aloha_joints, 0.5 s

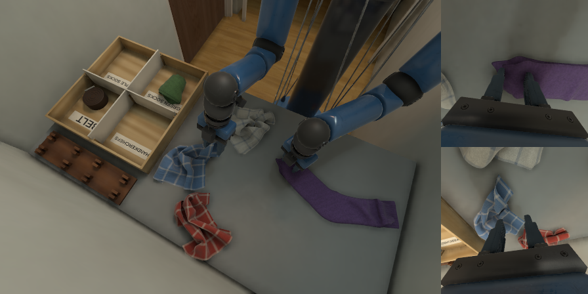R joints 9 -2 124 -1 -108 5, 442 -274 116, 24 -5 -97, 23 97 1, 39. L joints -41 5 99 -1 -104 7, 373 -29 17, 1 2 -100, 55 83 2, 39. Torso joints 656. Base. Camera 660 -139 731, -33 -17 -93, -36 93 -4
[-0.708, 0.079, 1.729, -0.024, -1.812, 0.116, 0.41, 0.150, -0.037, 2.166, -0.015, -1.884, 0.080, 0.41, 0.656, 0.000, 0.000, 0.000]

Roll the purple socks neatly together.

[-0.700, 0.076, 1.718, -0.024, -1.798, 0.108, 0.31, 0.150, -0.036, 2.164, -0.016, -1.884, 0.081, 0.41, 0.656, 0.000, 0.000, 0.000]
